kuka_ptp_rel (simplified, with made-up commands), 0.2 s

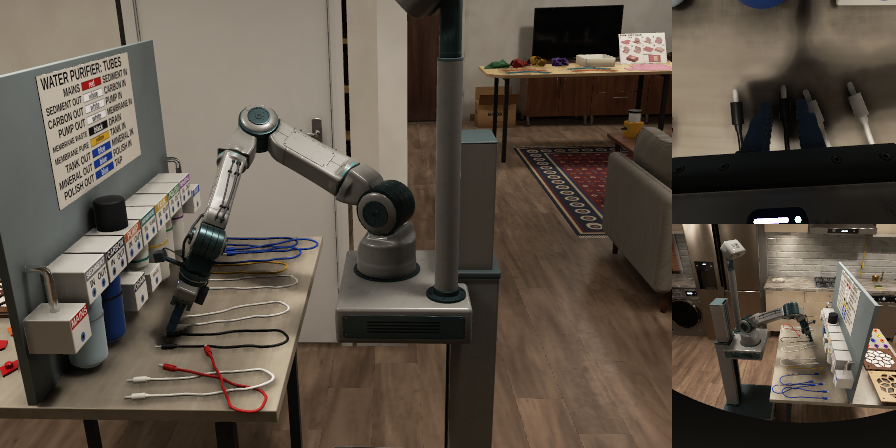R joints 25 60 64 120 -107 53 97, 553 186 37, 45 5 -89, 11 -99 0, 24. Torso joints 555. Base. Camera 22 1564 768, 10 -94 -33, -100 -9 -4

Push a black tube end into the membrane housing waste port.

PTP_REL {A1 -0.13, A2 0.46, A3 -0.54, A4 -0.10, A5 -0.77, A6 -0.18, A7 0.36}
